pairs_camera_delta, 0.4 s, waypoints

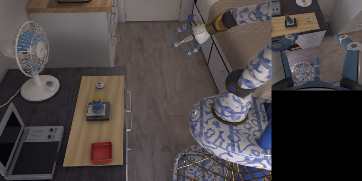R 204 -219 1114, -74 30 61, 52 -32 79, 106, tips 0 -64 147, 51 30 147, -52 30 147. Base. Camera 911, -1 -73 -69

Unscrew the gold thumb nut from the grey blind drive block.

grip=-31 thumb thumb_x=+0 thumb_y=+13 thumb_z=+0 index index_x=-16 index_y=-10 index_z=+0 middle middle_x=+16 middle_y=-10 middle_z=+0 | base forward=+5 left=-3 turn_left=+0.0
